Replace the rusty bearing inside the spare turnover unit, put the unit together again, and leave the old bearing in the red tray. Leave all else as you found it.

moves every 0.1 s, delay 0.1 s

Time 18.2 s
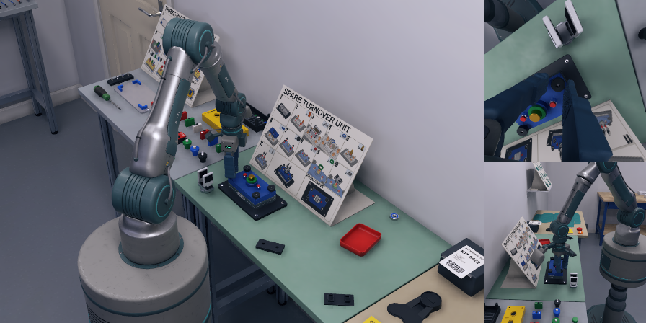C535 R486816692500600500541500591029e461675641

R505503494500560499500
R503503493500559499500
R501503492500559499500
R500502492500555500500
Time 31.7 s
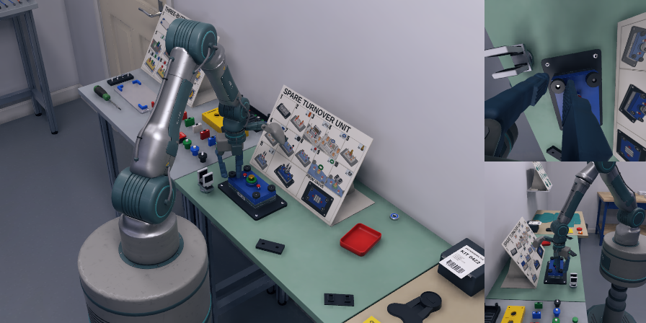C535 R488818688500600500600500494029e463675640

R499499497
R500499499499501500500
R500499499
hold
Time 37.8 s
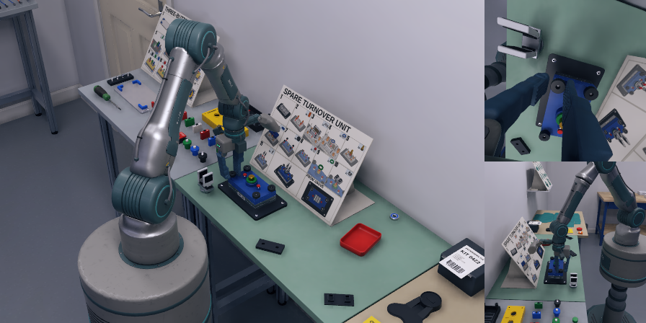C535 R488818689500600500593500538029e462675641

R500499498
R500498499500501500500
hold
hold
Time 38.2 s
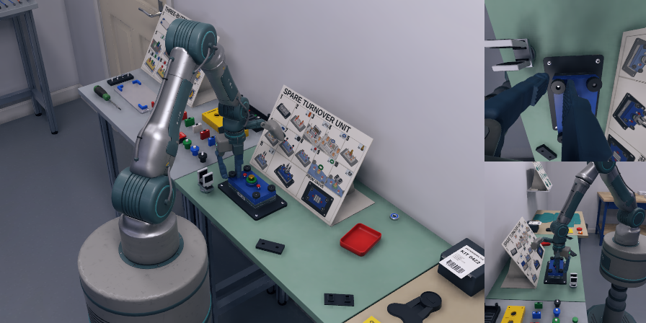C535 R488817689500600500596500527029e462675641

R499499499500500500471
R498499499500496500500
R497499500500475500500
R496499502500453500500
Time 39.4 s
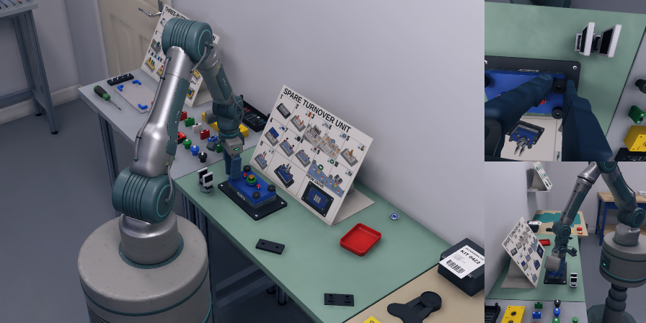C535 R483817691501600501443500583023e460674641

R495499492498441501500
R497499491498441501500
R498499491498441501500
R499499491499441500500
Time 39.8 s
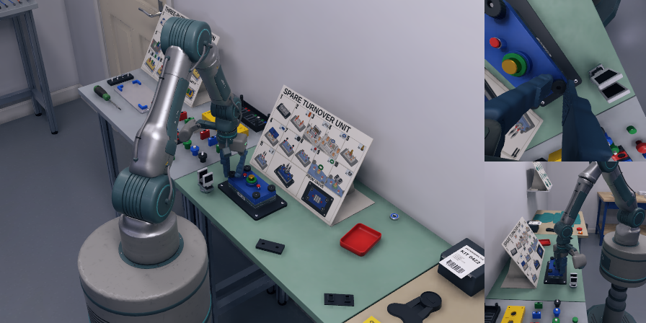C535 R482817689500600501400500509022e459674640

R501499491499442500500
R502499491499442500500
R504499492499441499500
R505499493499441499500
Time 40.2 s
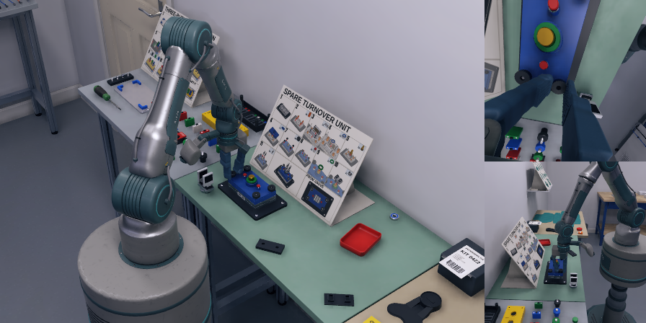C535 R482817687499600501430500429022e460673639

R506499494499441499500
R506499496499441499500
R506498497500442500500
R506497499500442500500
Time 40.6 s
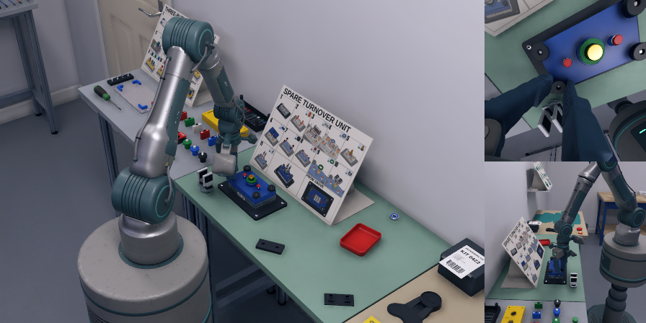C535 R485817686499600500511500401022e461673639

R506497500500442500500
R505497501500446499500
R503497501501466499500
R500498500501488500500
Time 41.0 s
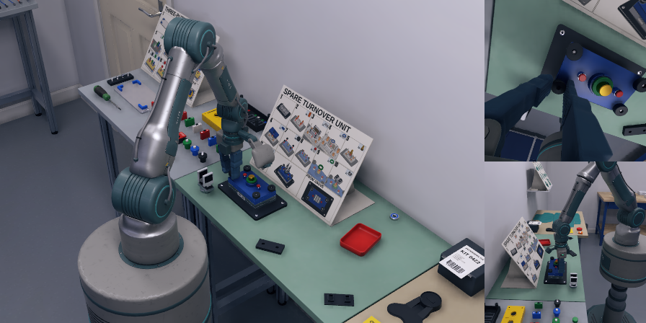C535 R487817686500600499574499433022e462673639

hold
R500499499500500500500
hold
hold
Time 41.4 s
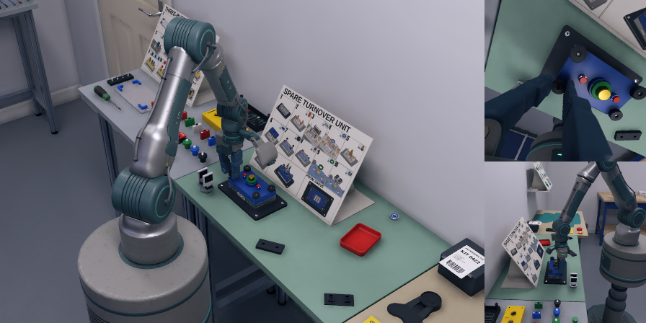C535 R487817687500600500575500434022e462673639

R499486498500506500500
R498475497500515500500
R494477494500531500500
R490488491500545500500
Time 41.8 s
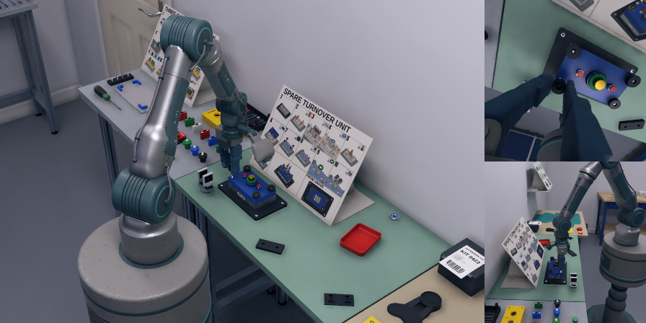C535 R486809685500600500557500418022e459669634

R487496490500552500500
R486500489500554500500
R486502489500554500500
R486504489500554501500
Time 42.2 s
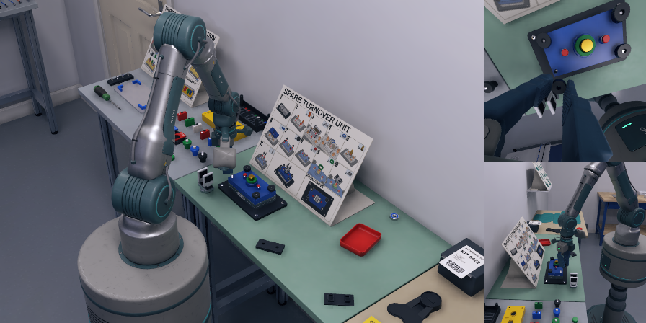C535 R480809681501600500481500402022e456667632

R487506489500554501500
R489508490500554500500
R490511492500554500500
R492513494500554500500
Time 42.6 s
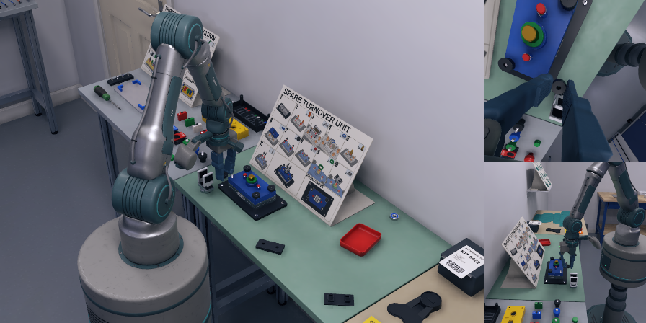C535 R475813678501600500416501446022e455667633

R494515494500554500500
R496516495501554500500
R497516497501553500500
R498517498501553500500
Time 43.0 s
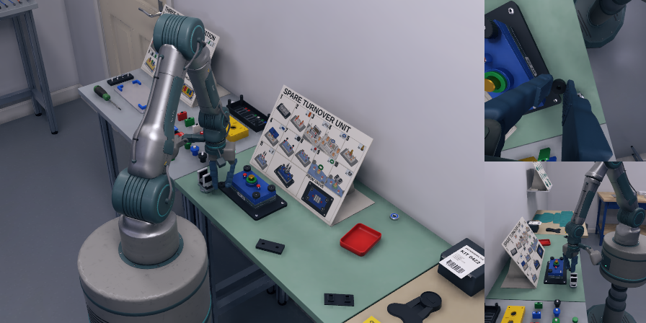C535 R473821676500600499403500524022e456671638

R499520498501553500500
R499522498501549499500
R499518498500533499500
R499512499500516500500
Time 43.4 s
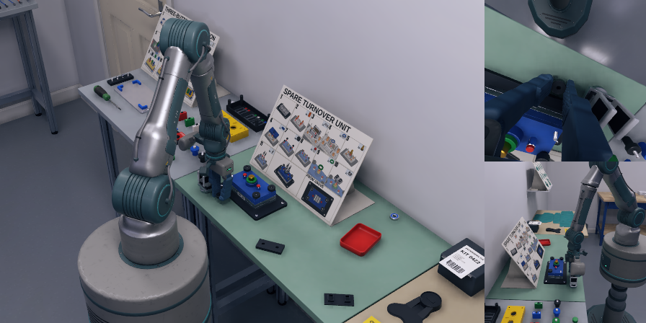C535 R473830676500600499439501580022e459677645

R500505499501505500500
R500501498
hold
hold
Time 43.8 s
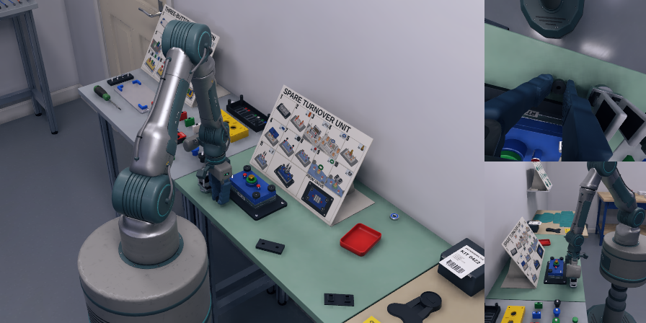C535 R472831676500600500443500582022e459678645

R500499499500500500510
R500499499500500500506
hold
hold
R500497499
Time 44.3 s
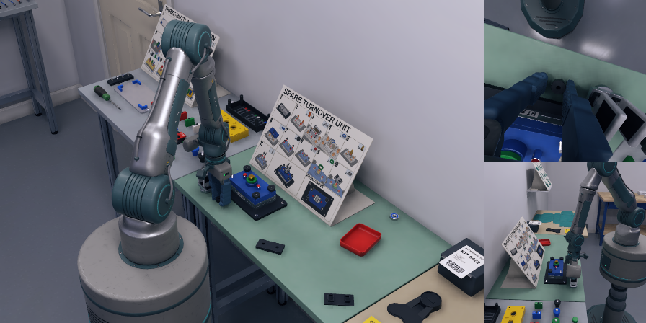C535 R472832676500600500443500582029e459678646

R501484500
R505469500500501500500
R518461499500502500500
R533460497500502500500
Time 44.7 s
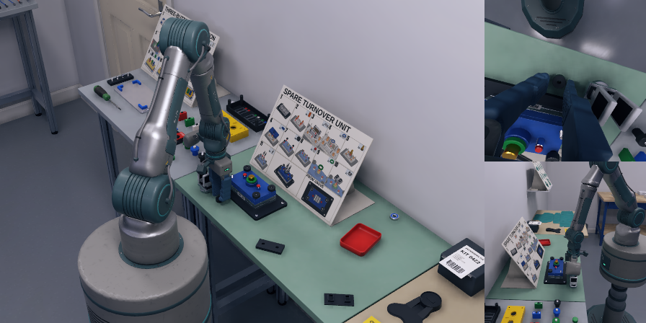C535 R474823676500600500444500583029e458671638

R544463496500503500500
R549468495500503500500
R552479494500503500500
R554490494500503500500
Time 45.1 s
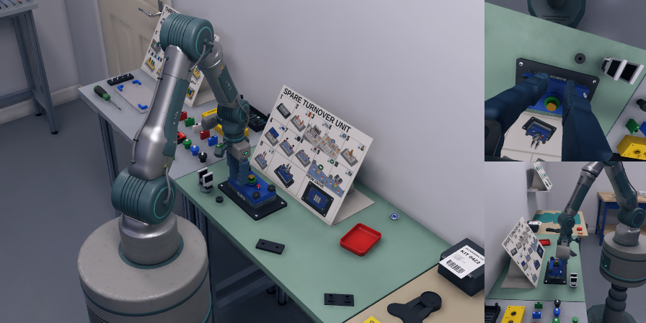C535 R493808675500600500447499585029e464667628

R551503495499503499500
R544510495499503499500
R526508497
hold
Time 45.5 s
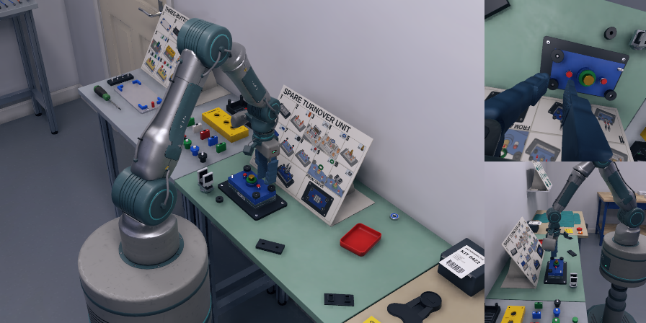C535 R514810673499600500451500587029e474672628

R498500499
hold
R499501500
R500506500
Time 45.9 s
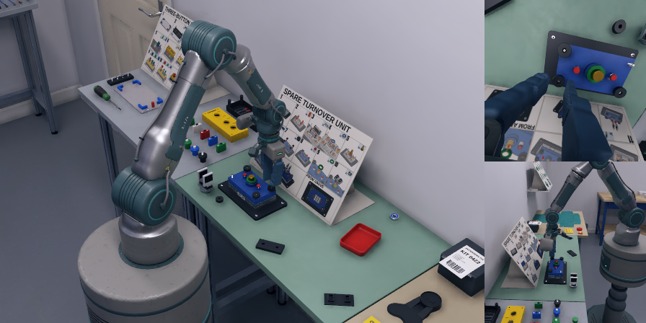C535 R514810673500600500451500587029e474672628

R499513500
R498516500
R499514500
R500509499
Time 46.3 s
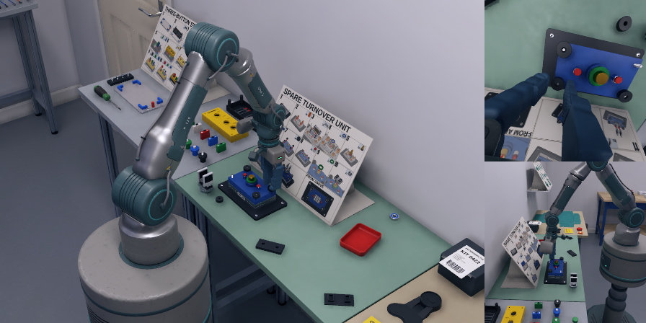C535 R514816673500600499451500587029e477675631

R500505498
hold
hold
hold
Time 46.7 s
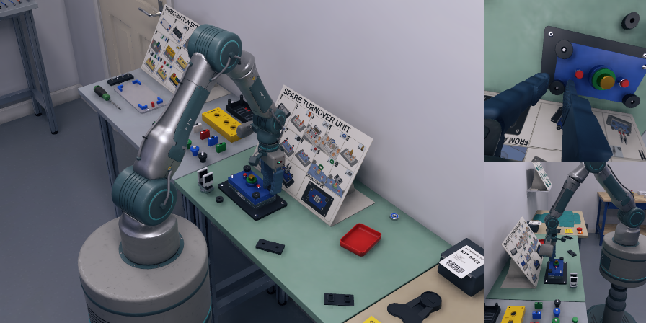C535 R514818673500600500451500587029e477676632

hold
R500499498500500500471
R500499497500496500500
R498499496500475500500
R496498495500453500500
R496498494500442500500
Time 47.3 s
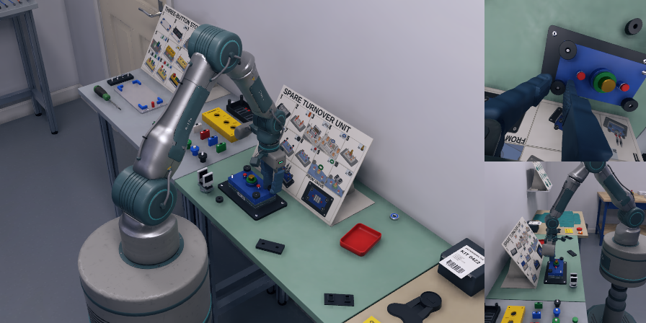C535 R514819672500600500431500572024e477676631

R497498494500440500500
R498498493499440500500
R499498493499440500500
R500498494499440500500
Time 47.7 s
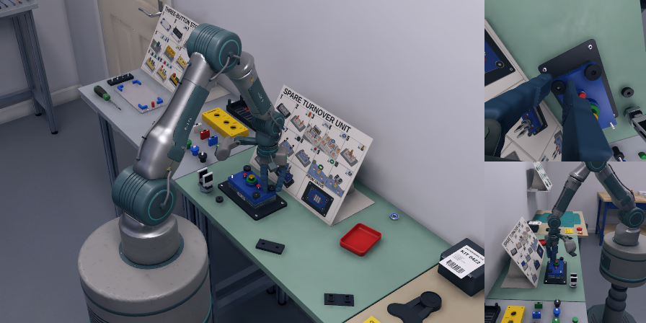C535 R513819670500600501400500491023e477675630

R501498494499441500500
R502498495499441499500
R503498496499440499500
R504498497500440499500
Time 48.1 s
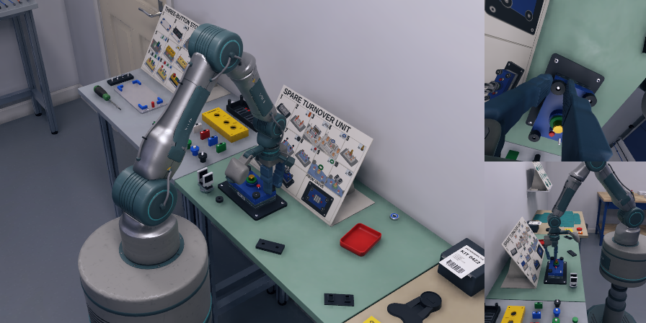C535 R515818667500600500444500417023e478675629

R504498499500440499500
R504498500500440500500
R503498501500445500500
R501498501500465499500
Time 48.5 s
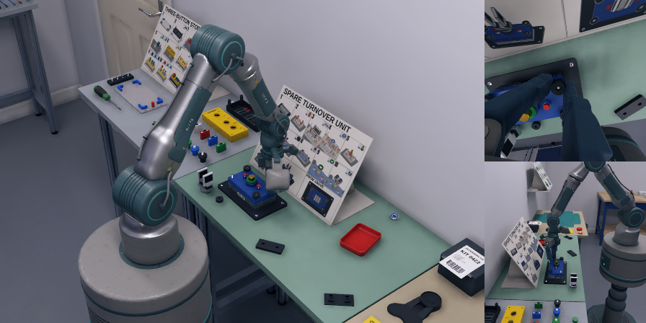C535 R517818667499600500530500405023e479675629

hold
hold
hold
R498498499501500500510
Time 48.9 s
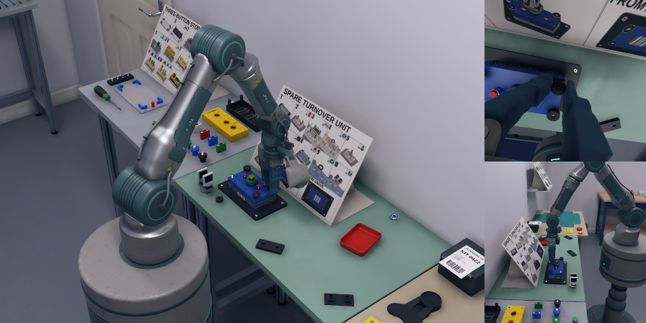C535 R518818667500600499549499413023e479675629

R498498498501504500506
R496497496500525500500
R493495495500548500500
R491493496500559500500
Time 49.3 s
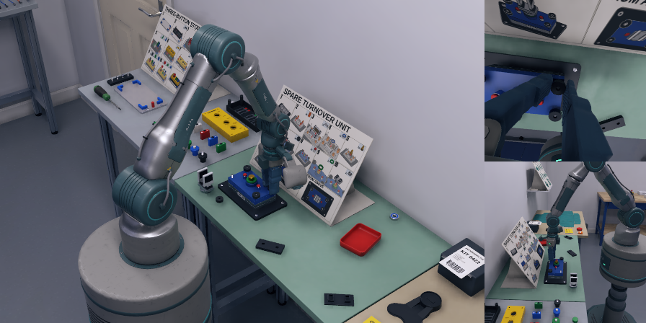C535 R517818667501600500527500404023e479675629

R491492498500561500500
R493494502500560500500
R493497504500560501500
R494497505501560500500
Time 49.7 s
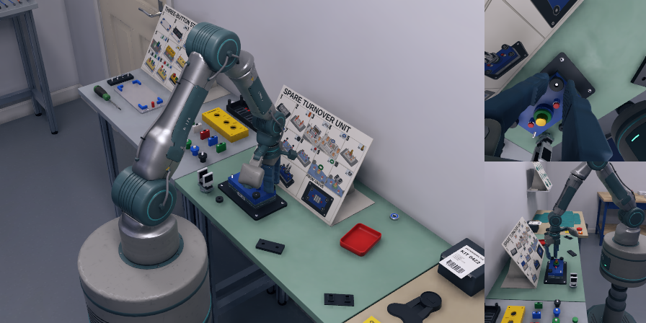C535 R514816667501600499441500419029e476673628

R495498506500559500500
R497499506500559500500
R499500506501560500500
R500501506501560500500
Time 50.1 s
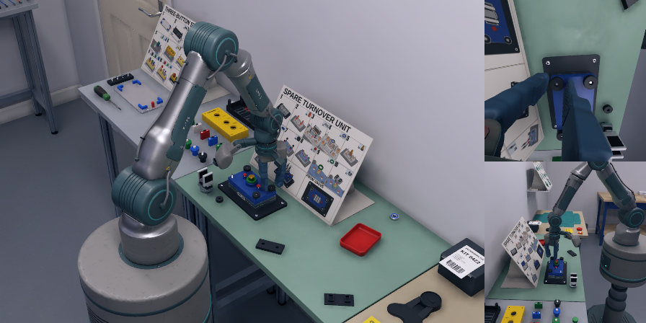C535 R512816670501600499400500496029e475673630

R501502506501559500500
R503503506500559500500
R505502505500559500500
R506502503501560499500
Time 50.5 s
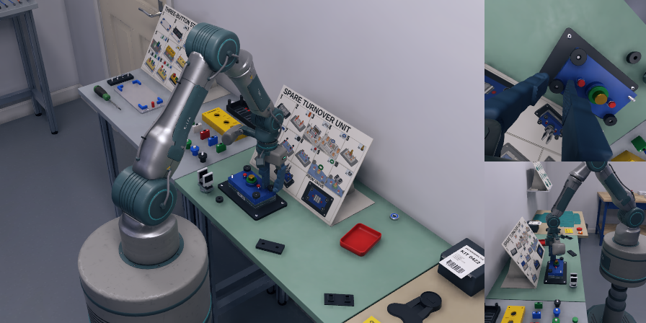C535 R513817673500600499434500576029e477676632

R505503500501556499500
R503501499500535499500
hold
hold
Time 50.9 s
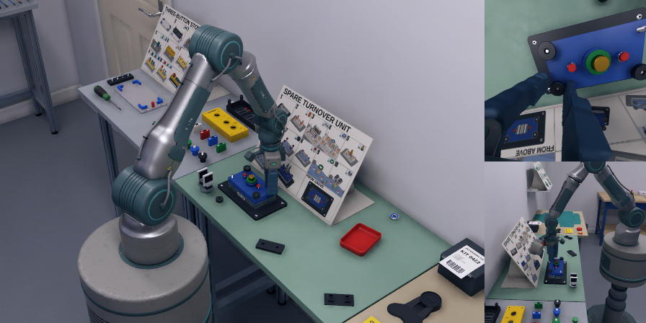C535 R515818673500600499494501600029e478677632

hold
R500499499501500500471
R500499498501496500500
R498499498500475500500
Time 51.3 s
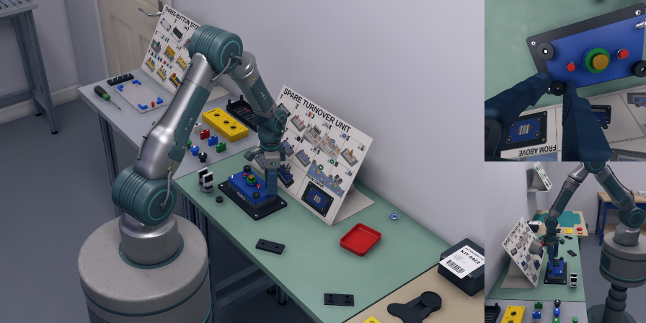C535 R516818673500600500493500600026e478676632

R495499497500452500500
R495498496500442500500
R495498495499440500500
R496498495499440500500
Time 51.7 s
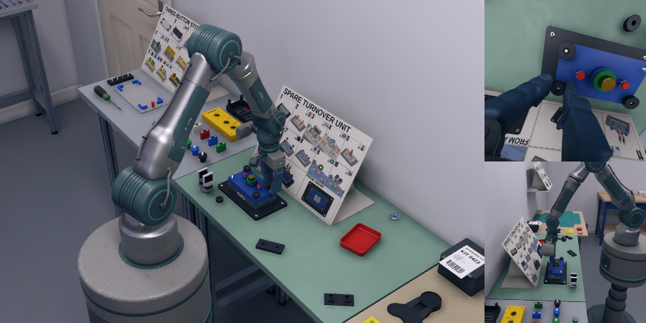C535 R514818672500600501431500573023e477675631

R497498494499440500500
R498498494499440500500
R499498494499440500500
R500498495499440500500
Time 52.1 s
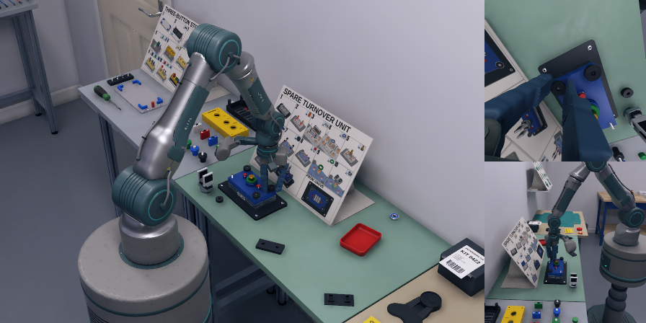C535 R513818669500600501400500491023e477675630

R501498495500441500500
R502498496500441500500
R502498497500440499500
R503498498500440499500
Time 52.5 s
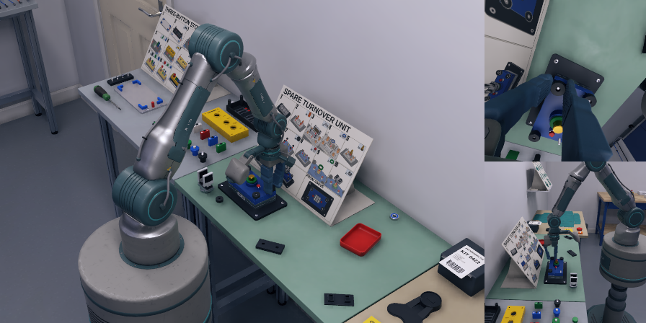C535 R515818667499600500444500417023e478675629

R503498499500440499500
R503498500500440499500
R502498501500444499500
R500498501500465500500
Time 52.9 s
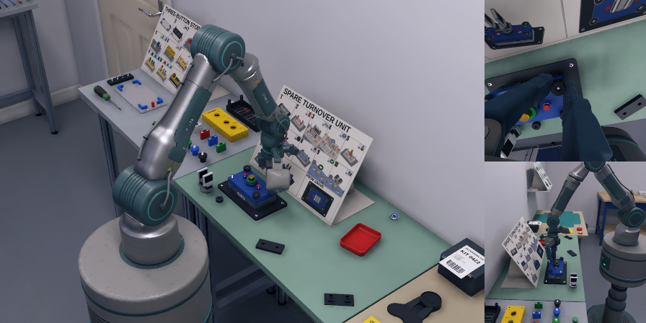C535 R517818667500600500530500405023e479675629

R498498500501487500500
hold
hold
R497498498500501500510
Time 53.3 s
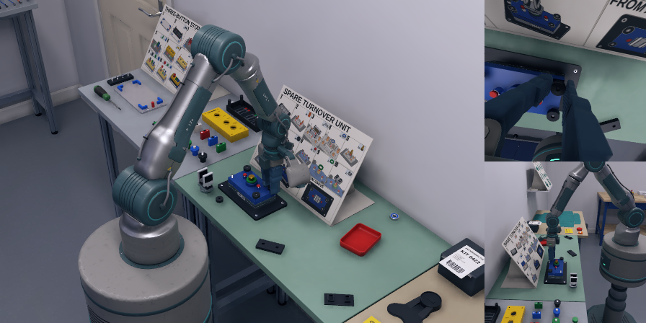C535 R518818668500600500549500413023e479675629

R497498497500505500506
R495497496500525501500
R493495496500547500500
R492495498500558500500
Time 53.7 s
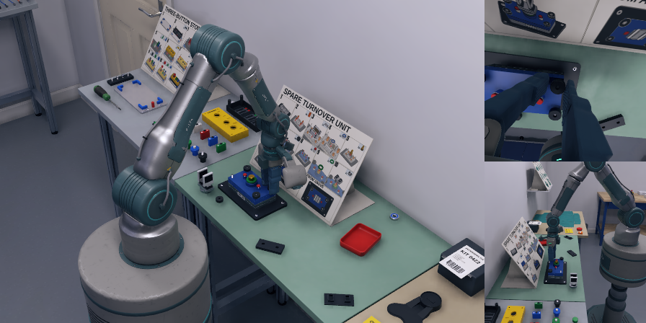C535 R517818667500600500526500403029e478674628

R492495500500560500500
R493496502500560500500
R493496503500560500500
R494497505500560500500
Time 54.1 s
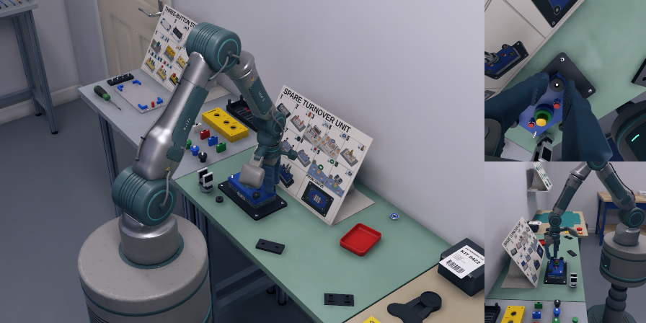C535 R514816667501600500441500420029e476673628

R495498506500559500500
R497499506500559500500
R499499506501560500500
R500500506501560500500
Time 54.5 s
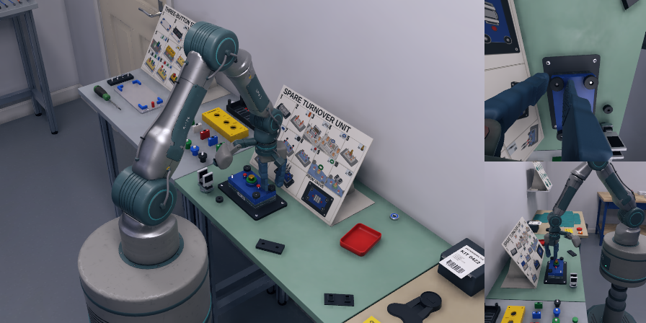C535 R512816670501600499400501496029e475673630

R501502506501559500500
R503503506500559500500
R505503505500560500500
R506503503501560499500
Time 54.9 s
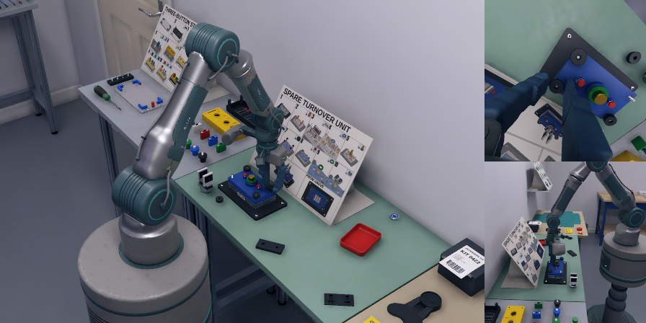C535 R514817673500600499435500576029e477676632

R505503500501555499500
R503501499500534499500
R501499499500512500500
hold
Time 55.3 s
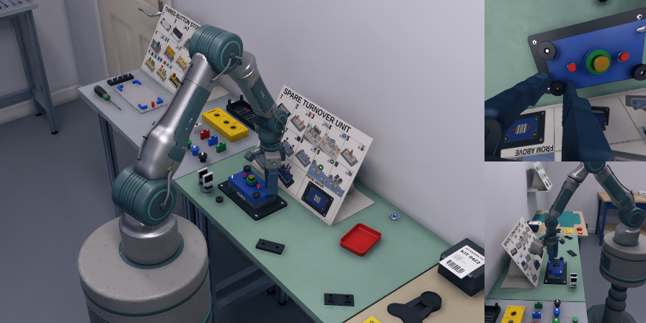C535 R515819673500600499493501600029e478677632

hold
R500499499500500499471
R500499498500496499500
R497499498501475500500
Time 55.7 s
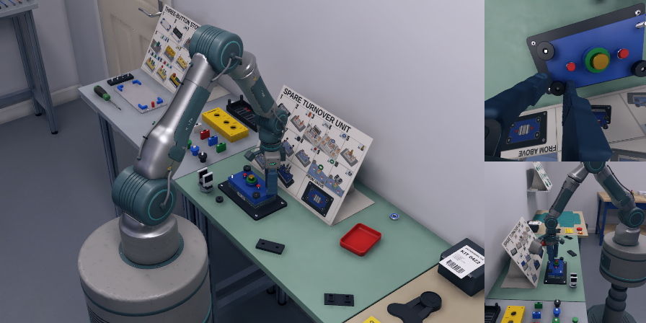C535 R516819673500600500493501600029e478677632

R495498497500452500500
R494498496500442500500
R495498495499440501500
R496498495499440501500
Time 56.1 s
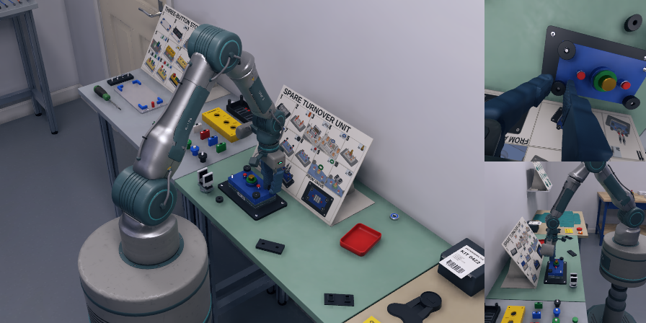C535 R514818672501600501431500572022e477675631

R497498494499440500500
R498498494499441500500
R499498494499441500500
R500498494499440500500
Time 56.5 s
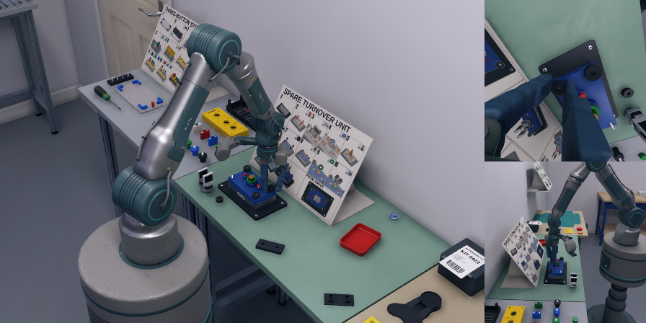C535 R513818670500600501400500492022e477675630

R501498495499440500500
R502498495500440499500
R503498496500440499500
R503498497500440499500
